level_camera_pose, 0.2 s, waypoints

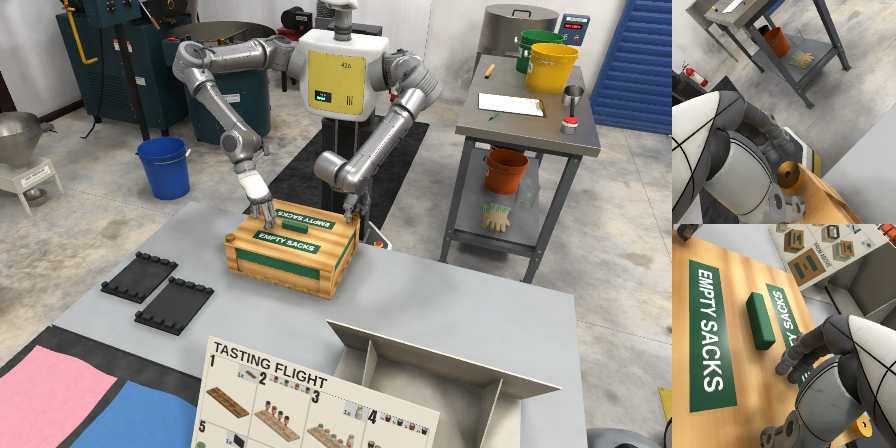R -198 789 1077, 1 100 -1, 53 -1 -85, 55, tips 13 15 134, 26 86 135, 7 86 135, -11 43 71. L 77 786 1101, 0 100 -1, -56 -1 -83, 43, tips 14 -21 134, 26 -80 136, 7 -81 135, -11 -44 72. Base. Camera 918, 1 60 80, 100 -2 0
R451697519501600499553499415055t500500500i500500500m500500500r500500500 L519697525500600499444499417043t500500500i500500500m500500500r500500500 B500500500

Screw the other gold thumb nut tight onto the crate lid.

R450698519501600499553498415056t500499500 L519697525500600500456500410043
